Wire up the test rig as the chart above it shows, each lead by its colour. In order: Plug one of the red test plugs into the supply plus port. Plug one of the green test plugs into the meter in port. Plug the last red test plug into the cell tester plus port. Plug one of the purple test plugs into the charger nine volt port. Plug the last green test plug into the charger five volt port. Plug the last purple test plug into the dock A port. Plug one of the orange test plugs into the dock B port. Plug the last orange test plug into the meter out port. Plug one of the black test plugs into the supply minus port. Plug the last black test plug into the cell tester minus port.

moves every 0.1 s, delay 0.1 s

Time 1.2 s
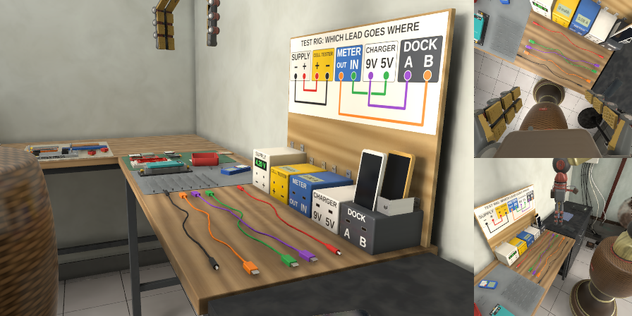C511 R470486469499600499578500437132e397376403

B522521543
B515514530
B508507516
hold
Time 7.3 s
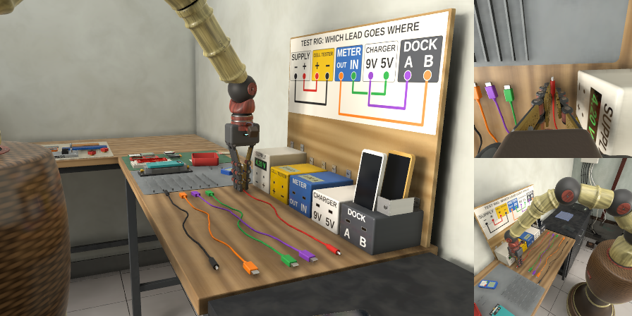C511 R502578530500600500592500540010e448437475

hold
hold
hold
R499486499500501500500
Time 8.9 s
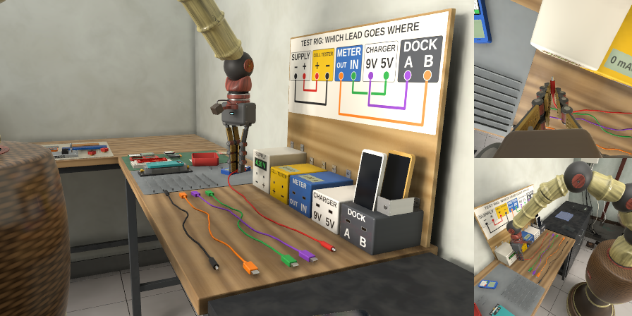C511 R499563523500600500567500426009e443423468

R513509498500522500500
R514510501500511500500
R510507503
R505502502
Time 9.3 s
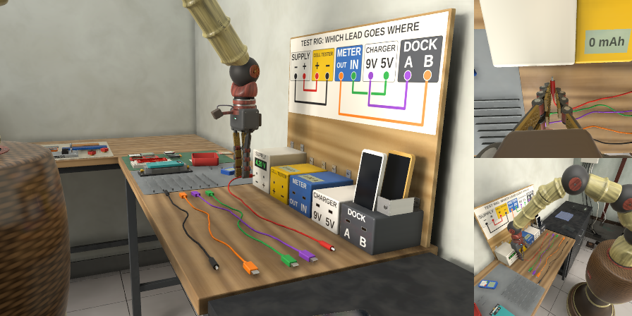C511 R504567522499600500539500408009e447427468

hold
hold
R499498500
R500499500500501500500
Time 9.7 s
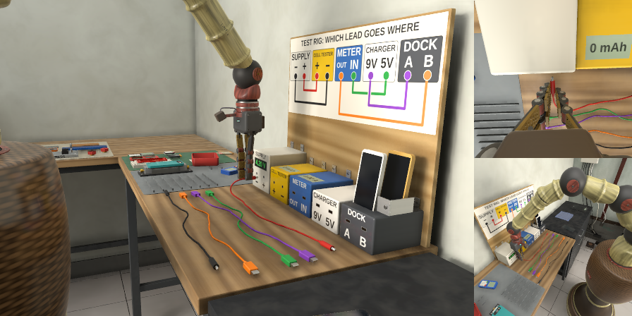C511 R506568523500600500539500408009e447428469

hold
hold
hold
R503497501
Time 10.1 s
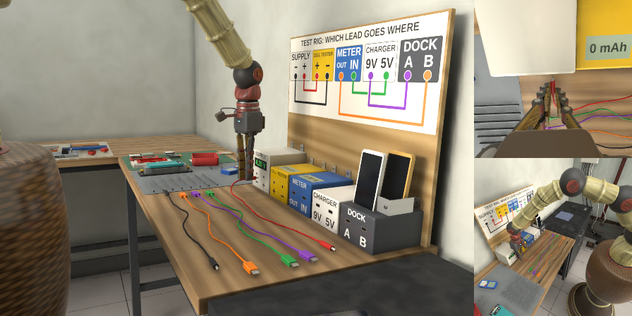C511 R506568523500600500538500408009e448429469

R508498503
R509498504
R507499503
R505497501501500499500
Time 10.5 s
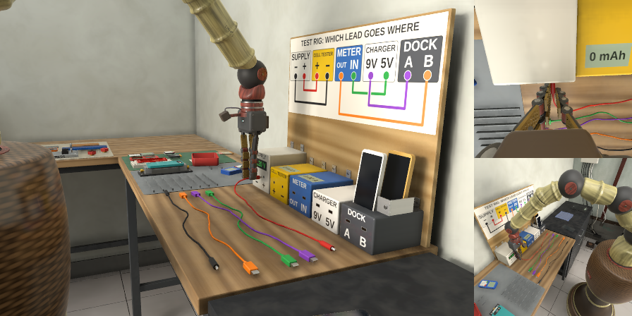C511 R509568525500600500538500408009e449431469

R503497500
R503496501501500498500
R504496501
hold
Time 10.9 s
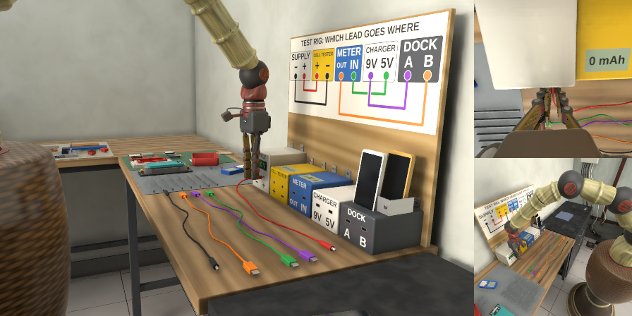C511 R510568525500600500539500408009e450431469

R503496501
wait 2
R505495502
R507495503
R509495504501500497500
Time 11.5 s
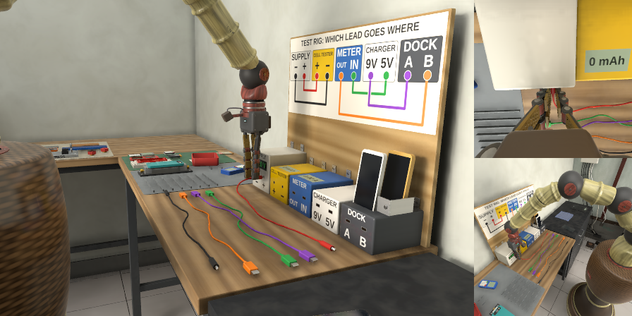C511 R511568525500600500539500408009e450432470

R511494504
R511494504
hold
R507495503
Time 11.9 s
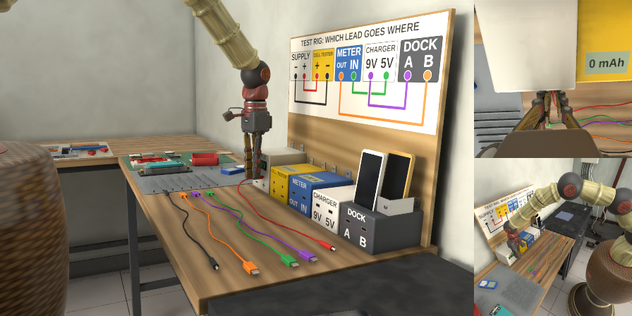C511 R511568525500600499539499408009e451433470

R501496500501500499500
R499497499
R497498498500500500500
hold
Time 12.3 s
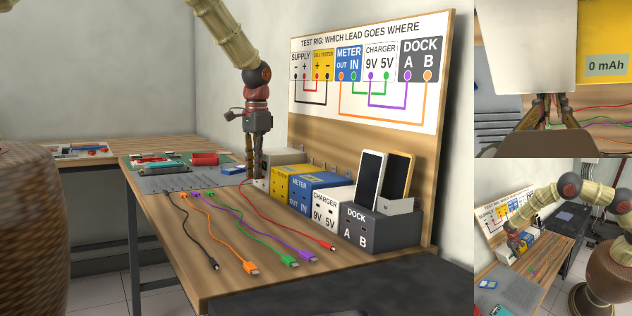C511 R512568526500600500539500408009e450433470

hold
R499498499
R501498500500500500525
hold
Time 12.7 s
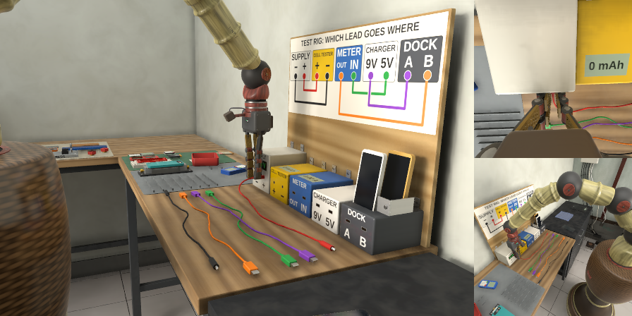C511 R512568526500600500539500408009e450432470

hold
hold
hold
hold
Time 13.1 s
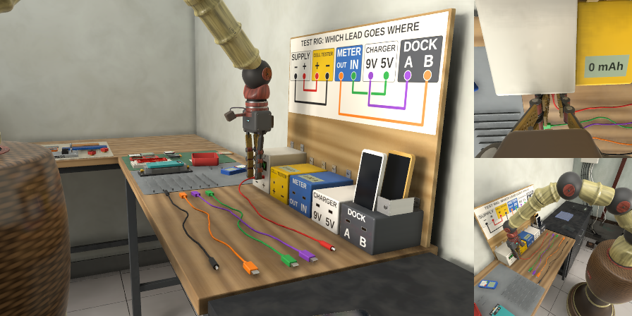C511 R513568526500600500539500408019e451433470

hold
hold
hold
hold
R494487498
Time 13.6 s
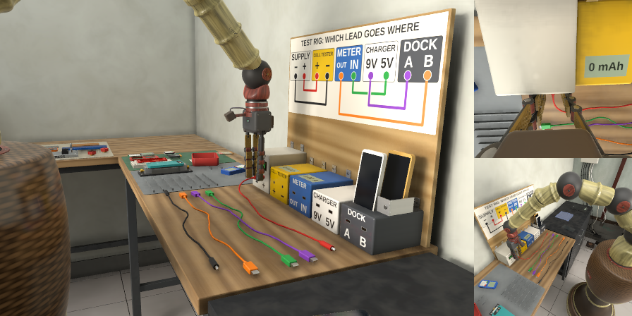C511 R512568526500600500539500408035e451433470

R488477495500499500500
R480476493500489500500
R473484491500477500500
R474490493500468500500
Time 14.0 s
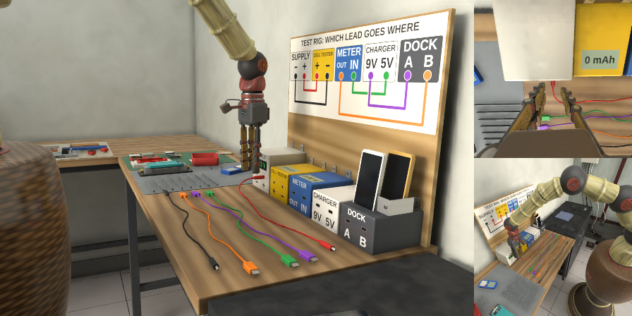C511 R508561524500600500545500411035e447426467

R477494495499464500500
R480497496499462500500
R480499495499461500500
R480499494500461500500
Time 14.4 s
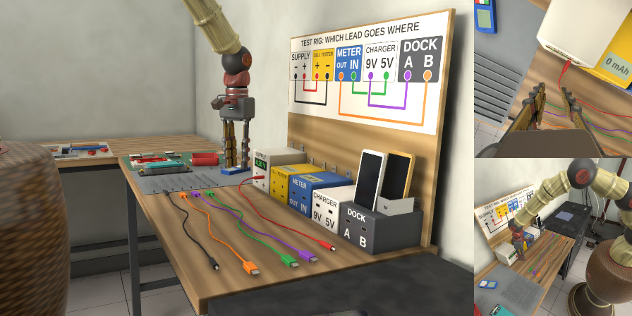C511 R498559522501600500584499445035e441419466

R480499494500461500500
R480500495499461500500
R480502495499462500500
R482502495500467500500
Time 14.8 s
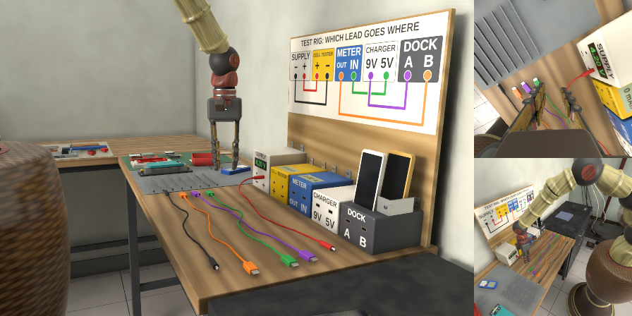C511 R489559519501600500600499501035e437416465

R482502495500473500500
R484502495500484501500
R487502496
R492501497
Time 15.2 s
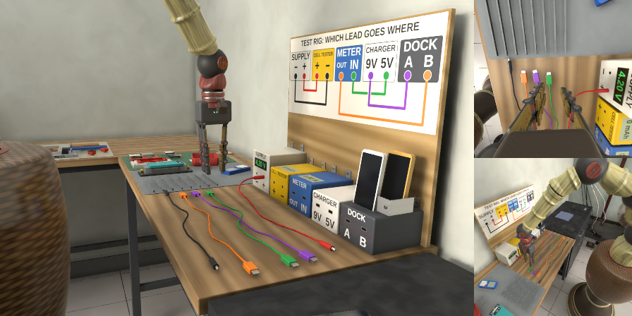C511 R482561517500600500592500540035e434414464

R496500498500500500500
hold
R499498499
hold
hold
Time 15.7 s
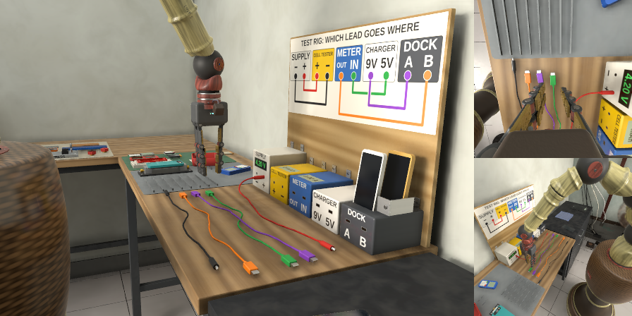C511 R480562517500600500591500540035e433413464

hold
R500507499500500500495
R500516499
R500524499500499500500
R500525500
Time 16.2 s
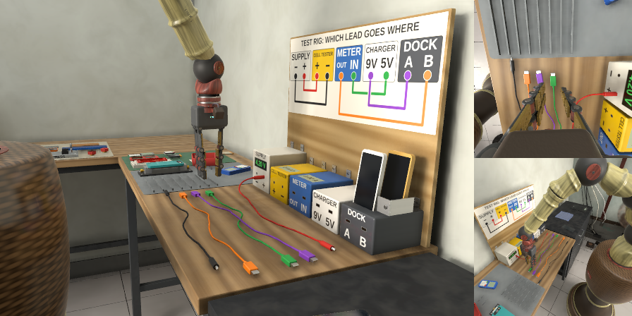C511 R480565517500600500591500540035e434416466

R499524499
R499519499
R499512499
R500505499
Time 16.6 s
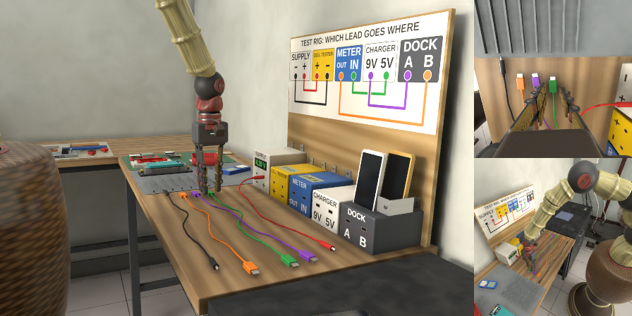C511 R480576517500600500591500541030e437423469

hold
R499499499
R499499499500500500471
hold
hold
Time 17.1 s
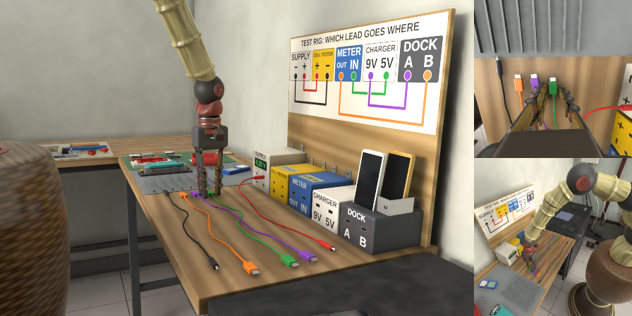C511 R480578517500600500591500541029e438424470

hold
hold
hold
hold
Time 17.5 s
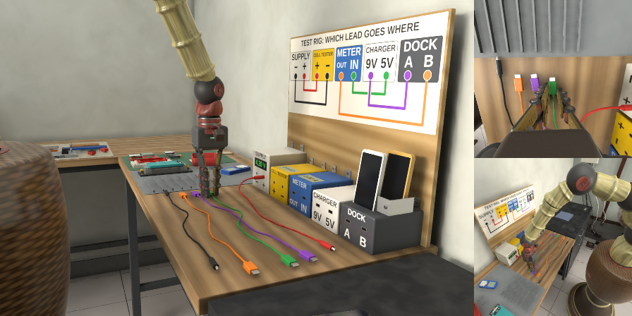C511 R480578517500600500591500541017e438424470

hold
hold
hold
hold
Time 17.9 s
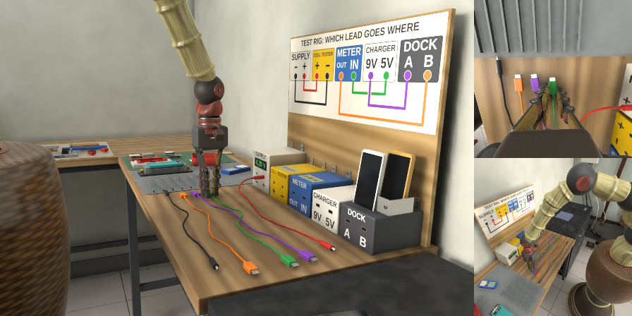C511 R480578517500600500591500541016e438424470

hold
R500486499
R500475499500503500500
R502470496500515500500
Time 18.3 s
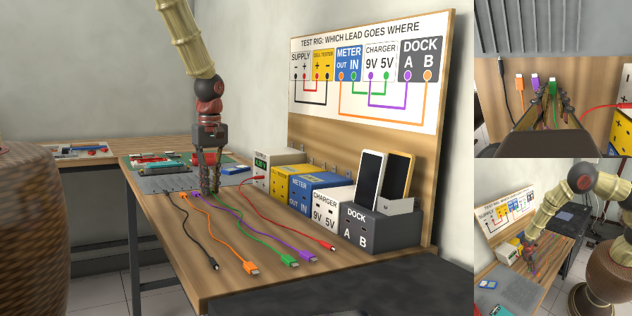C511 R480575517500600500591500541016e437423469

R504474493500528500500
R508479490500535500500
R510485487500538501500
R512489485500538501500
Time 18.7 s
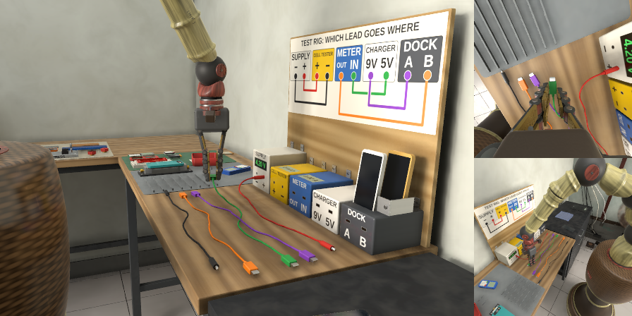C511 R483565513500600500600500499016e435416464

R513492484500538500500
R513495483500538500500
R513497482500539500500
R513498482500539500500
